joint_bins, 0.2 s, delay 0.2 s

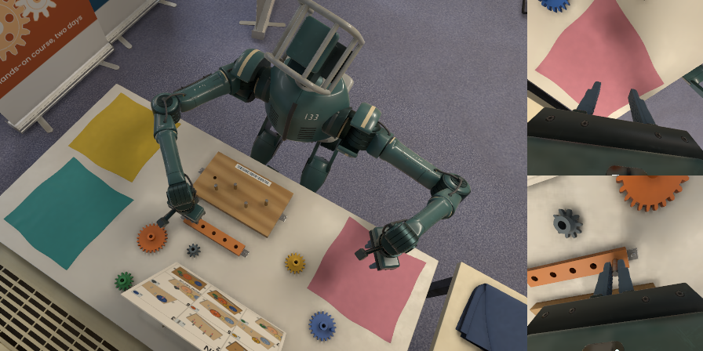R joints 95 27 -93 76 -85 90 49, 548 -135 849, 0 1 -100, 0 -100 -1, 11. L joints 115 80 -94 104 -80 108 -29, 382 427 955, 1 -1 -100, -81 -58 0, 50. Torso joints 258. Base. Camera 763 208 1955, -39 -17 -90, -51 86 6

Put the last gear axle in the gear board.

130 128 129 128 129 131 128 0 128 128 128 128 128 128 128 116 128 128 128 128
